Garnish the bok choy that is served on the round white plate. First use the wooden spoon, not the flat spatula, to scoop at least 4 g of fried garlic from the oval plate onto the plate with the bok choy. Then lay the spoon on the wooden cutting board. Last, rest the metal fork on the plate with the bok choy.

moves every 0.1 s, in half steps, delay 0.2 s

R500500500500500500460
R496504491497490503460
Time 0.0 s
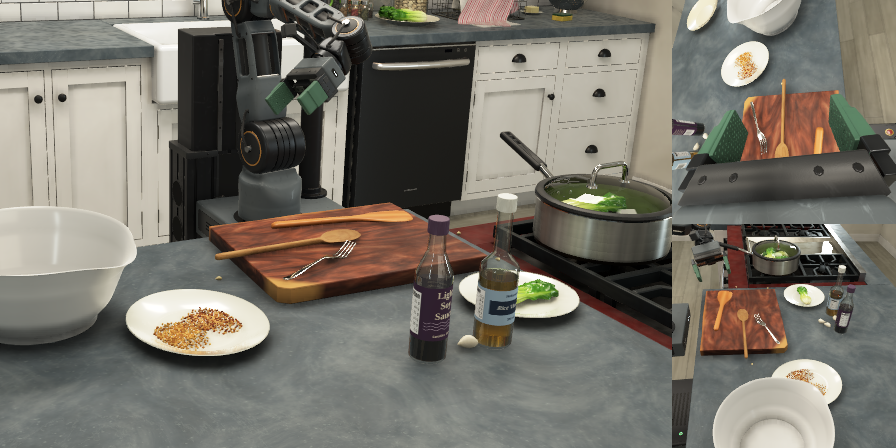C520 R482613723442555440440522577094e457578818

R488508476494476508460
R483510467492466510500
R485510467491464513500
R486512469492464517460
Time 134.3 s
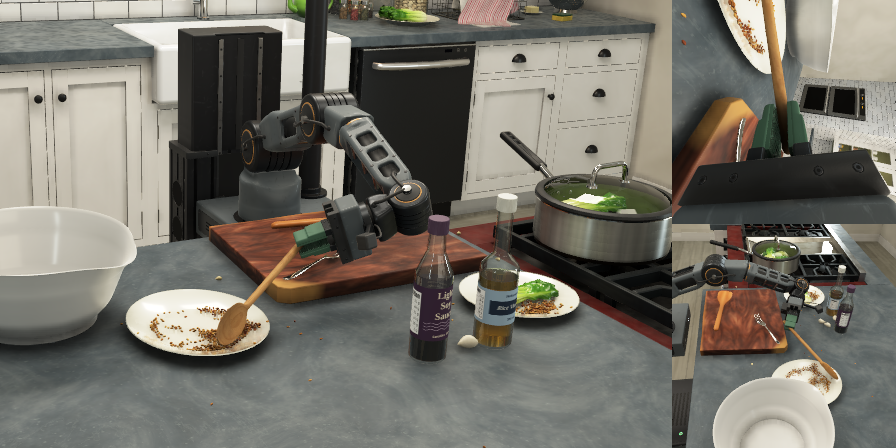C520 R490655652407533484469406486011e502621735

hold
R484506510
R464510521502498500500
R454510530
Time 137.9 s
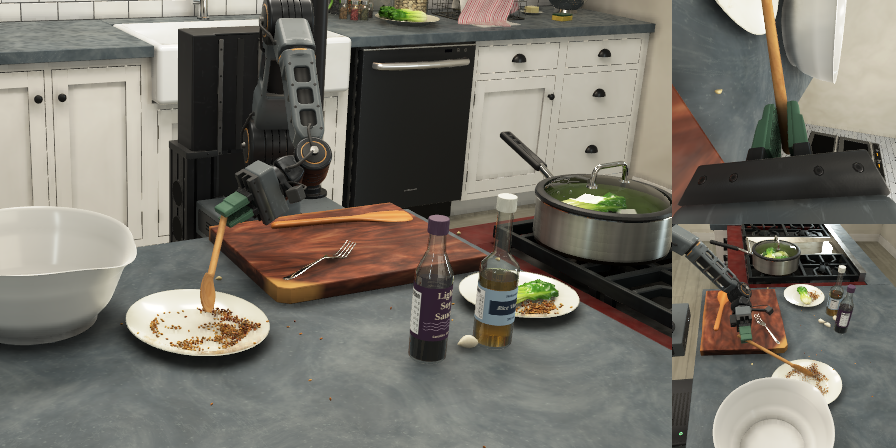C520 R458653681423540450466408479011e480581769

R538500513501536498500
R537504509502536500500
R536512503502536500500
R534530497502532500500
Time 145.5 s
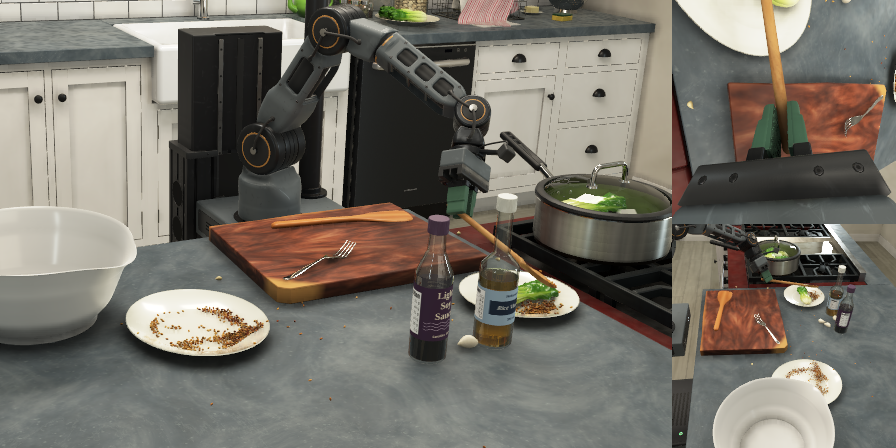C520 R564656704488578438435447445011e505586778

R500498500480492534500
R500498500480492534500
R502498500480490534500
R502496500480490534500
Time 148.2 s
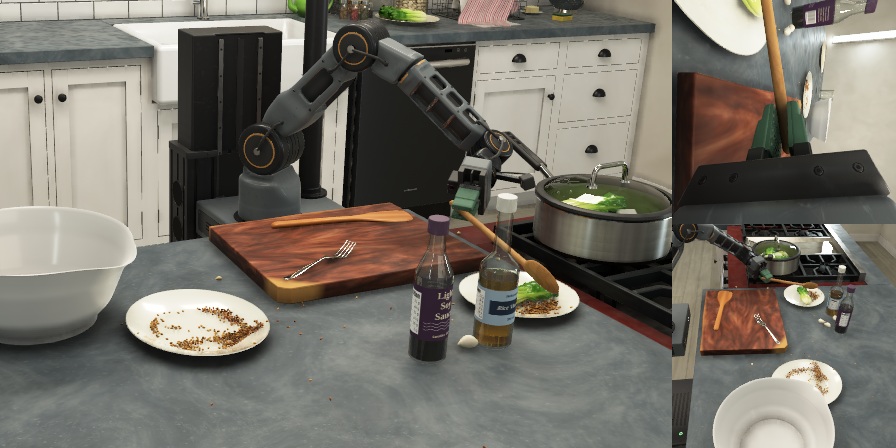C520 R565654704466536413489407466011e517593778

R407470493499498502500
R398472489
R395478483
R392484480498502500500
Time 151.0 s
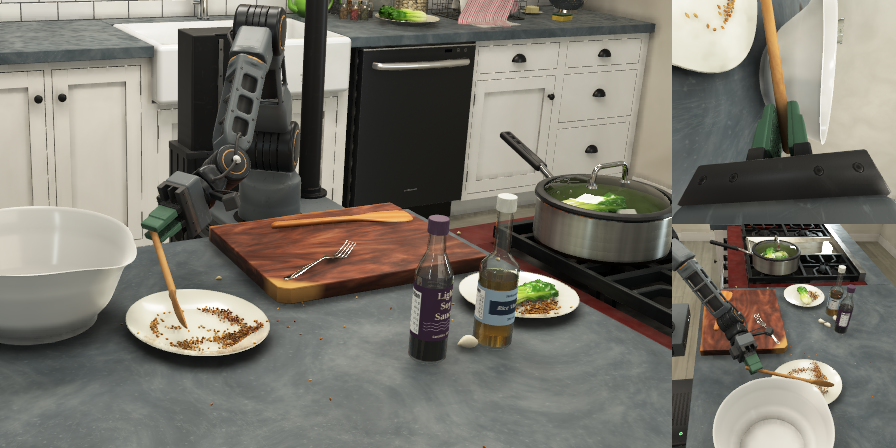C520 R428655656445536425477407472011e466585761

R495520495
hold
hold
R500500500502502501500
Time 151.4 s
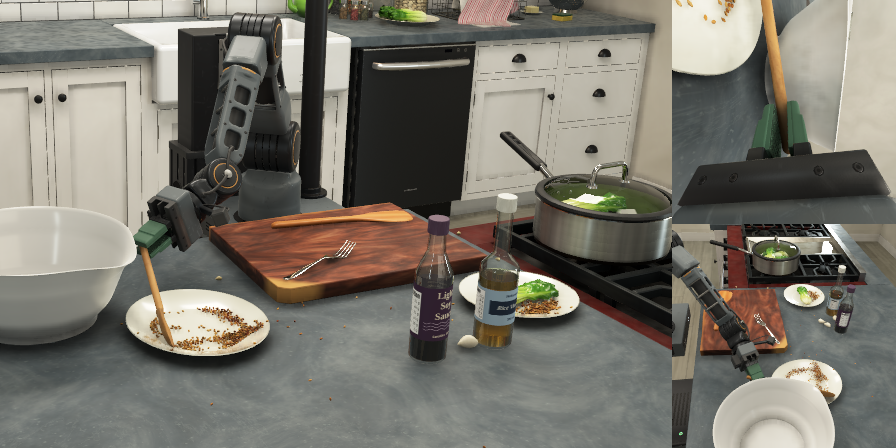C520 R425660654444537426476407471011e464589756

hold
hold
R500502498
R505504503
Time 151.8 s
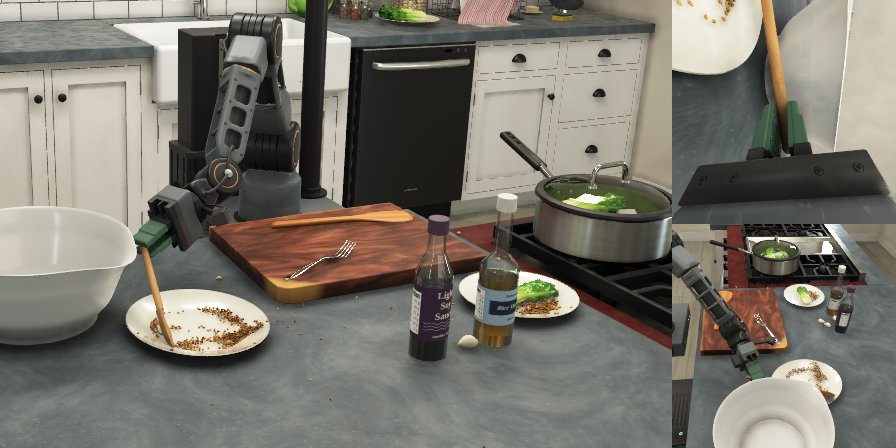C520 R426660654444538426476407471011e464589756

R522508513
R539510523502502501500
R548508527
R550504525
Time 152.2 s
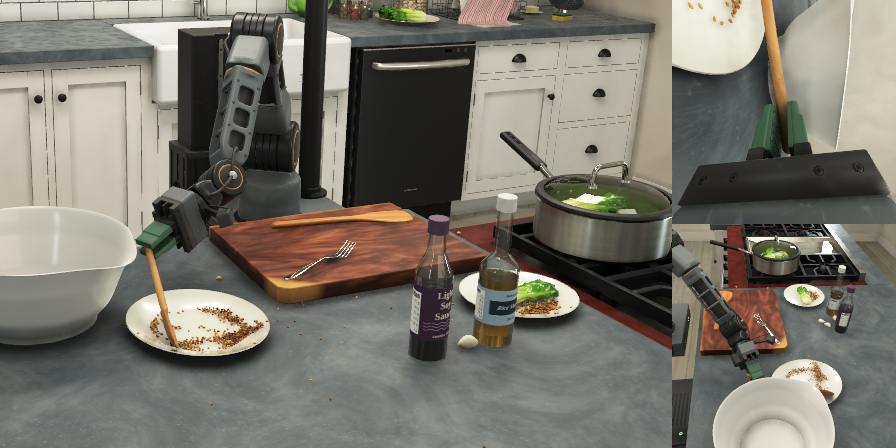C520 R428661656444538427476407471011e465588756

R550502525
R547492523500500502500
R541466523499500504500
R542450527498500507500
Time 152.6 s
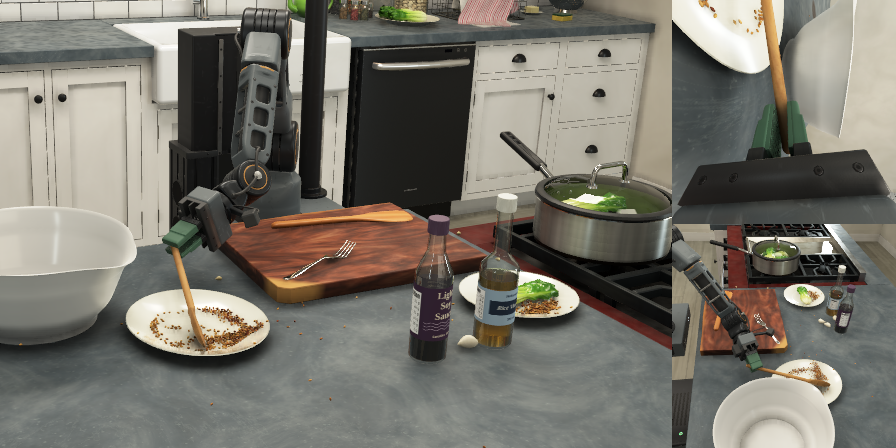C520 R439662661443538427477407471011e469586759

R559462539498498509500
R573488545497498511500
R571512544496498509500
R548528533498498507500
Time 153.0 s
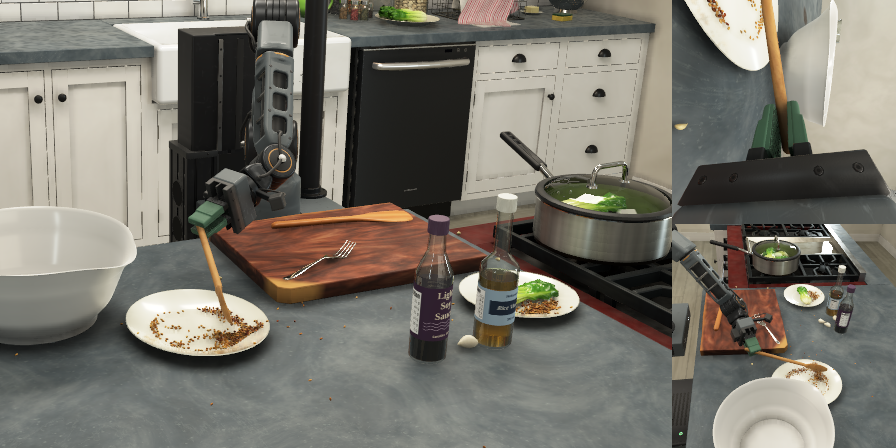C520 R450654668442534426482406471011e473582767

R503532512499498504500
R467528492
R450520484
R462506489502504500500
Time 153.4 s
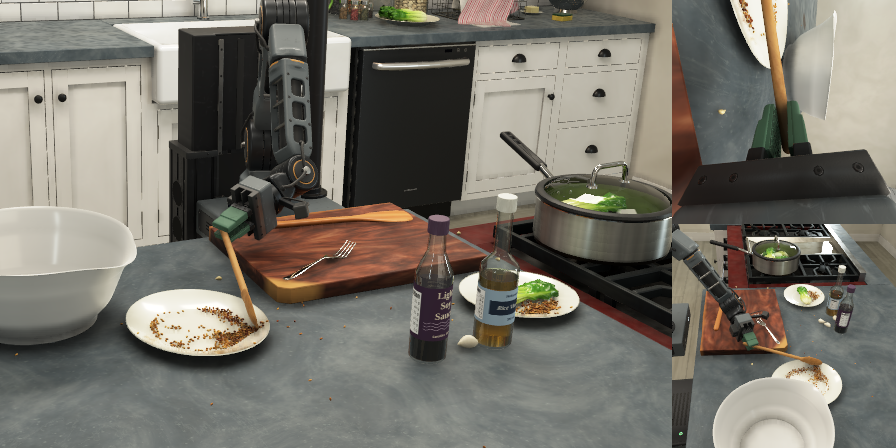C520 R456659673441530425487405473011e477582768

R500480502501516498500
R534462512501530498500
R553462515501536496500
R555476515503538495500
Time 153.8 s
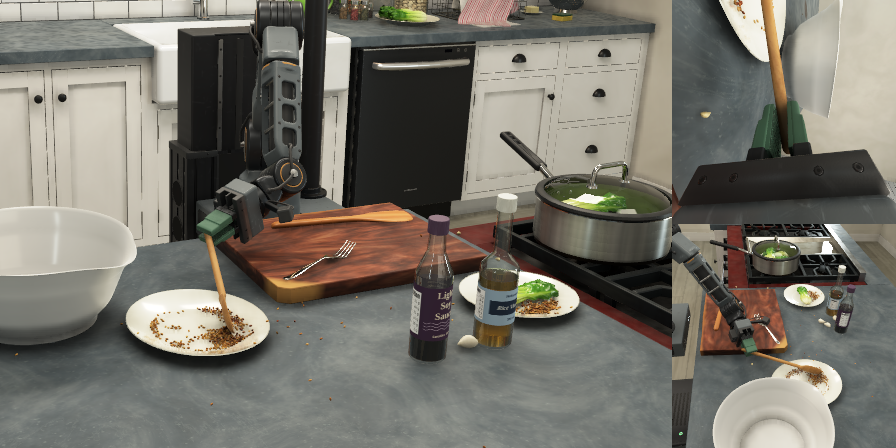C520 R452658672436531430483405473011e475583765

R552486511503538495500
R551490508501538496500
R550494502501538496500
R547496498500538494500
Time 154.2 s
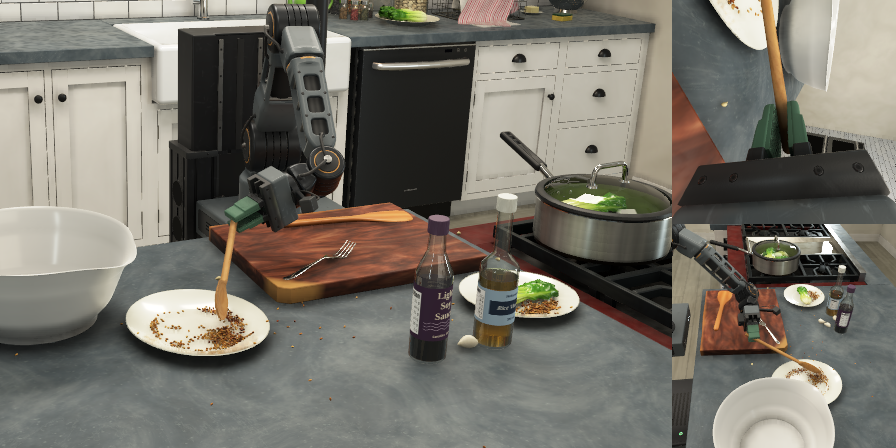C520 R463654675421535450473406477011e482584764

R546498495500538494500
R543500491500538494500
R542508485499538496500
R541518481499536496500
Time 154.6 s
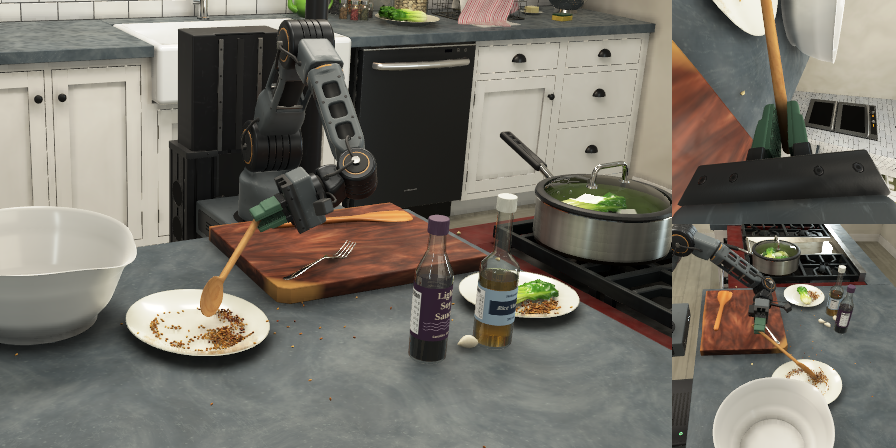C520 R473653675412539474464408485011e489590756

R540534478499534496500
R534542481499528496500
R520530489
R505510497500504498500
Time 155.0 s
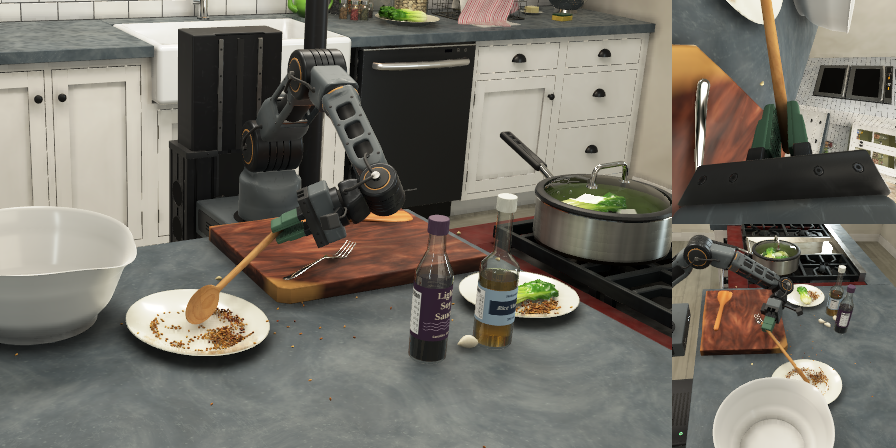C520 R481658671409542498458410495011e495602745

hold
hold
hold
R501502498
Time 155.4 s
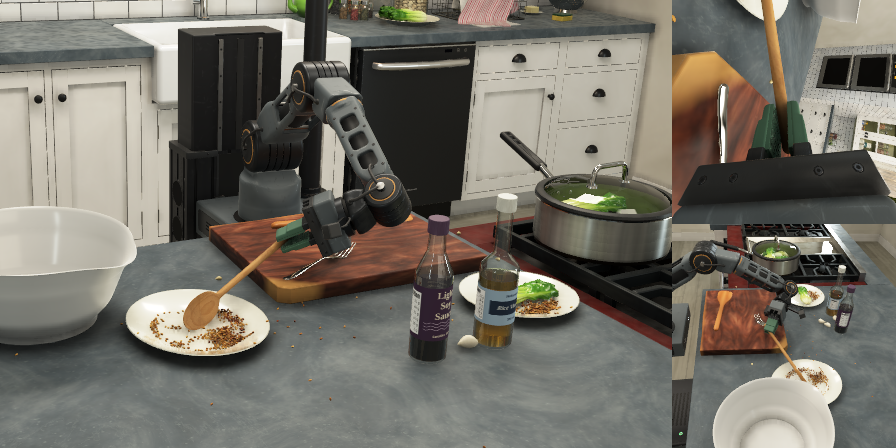C520 R483660670410543500457410499011e497607741

R511498487
R525494475504500499500
R534496471502500500500
R537498474
R537500474
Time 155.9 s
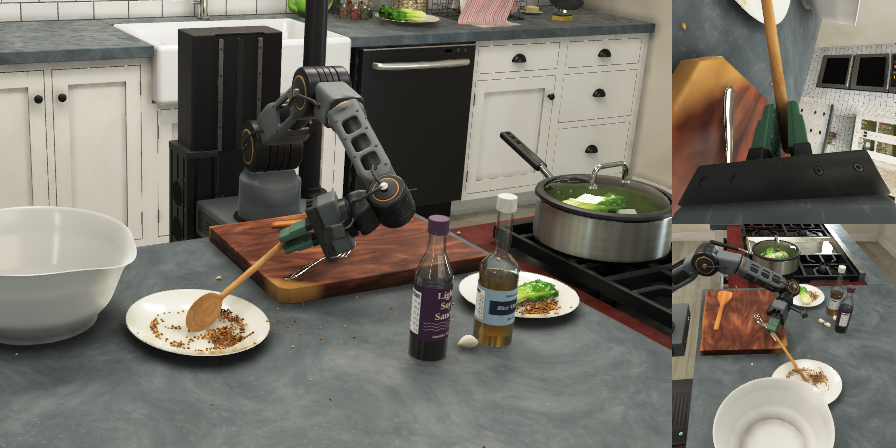C520 R485659668410543501457410498011e498610740

R535500477497500497500
R523504484491504488500
R509506494483508475500
R502508500480510468500
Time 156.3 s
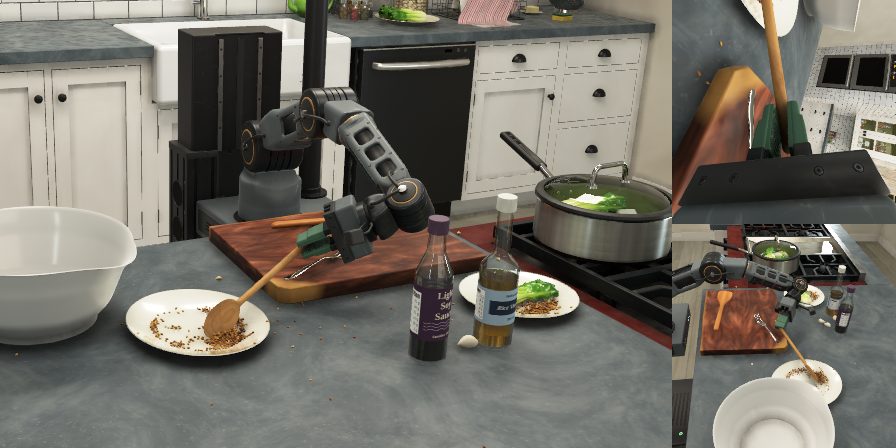C520 R493659662410543502457410498011e502620736

R502508501479510466500
R504510501480510468500
R504510499481510468500
R504510499481510466500
